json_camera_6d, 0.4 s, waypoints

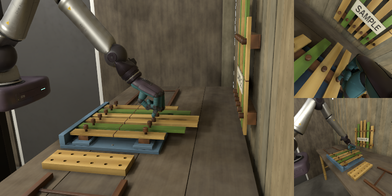R 25 57 927, 6 96 26, 98 0 -21, 0, tips 21 44 81, 18 44 123, 6 44 74, -10 40 66, -22 39 60. Base. Camera 362, -5 -96 -26
{"arm": {"position": [0.025, 0.057, 0.927], "rotation": [0.204, -0.267, 0.942, 0.977, -0.005, -0.213], "gripper": 0.000, "thumb": [0.021, 0.044, 0.081], "index": [0.018, 0.044, 0.123], "middle": [0.006, 0.044, 0.074], "ring": [-0.010, 0.040, 0.066], "little": [-0.022, 0.039, 0.060]}, "base": [0.000, 0.000, 0.000]}

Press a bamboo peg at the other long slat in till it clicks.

{"arm": {"position": [0.013, 0.045, 0.895], "rotation": [0.258, -0.263, 0.930, 0.965, 0.021, -0.261], "gripper": 0.000, "thumb": [0.021, 0.044, 0.081], "index": [0.017, 0.050, 0.125], "middle": [0.006, 0.043, 0.075], "ring": [-0.010, 0.040, 0.067], "little": [-0.022, 0.039, 0.060]}, "base": [0.000, 0.000, 0.000]}
